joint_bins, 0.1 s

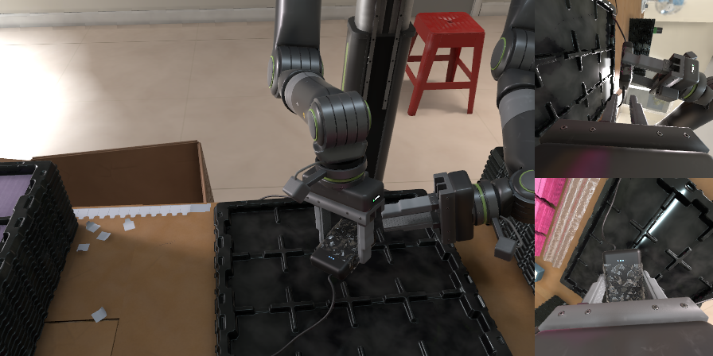R joints 28 7 83 13 -99 54, 587 -213 121, 17 10 -98, -70 -68 -19, 61. L joints 37 -11 40 71 -76 -10, 548 -136 136, -9 -96 -26, -2 -26 97, 20. Torso joints 786. Camera 1065 -353 665, -76 4 -65, 5 100 0

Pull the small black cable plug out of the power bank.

128 128 128 128 128 128 120 128 128 128 128 128 128 47 128
